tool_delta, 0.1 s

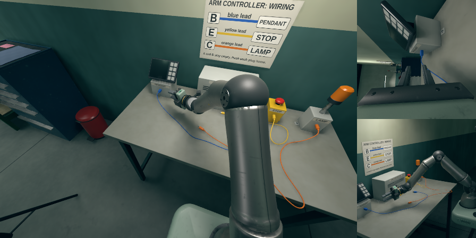R -41 509 666, -63 23 74, 32 95 -2, 30. Base. Camera 630, 0 74 68, 100 0 0

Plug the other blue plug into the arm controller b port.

R517513453490495488500 B500500500
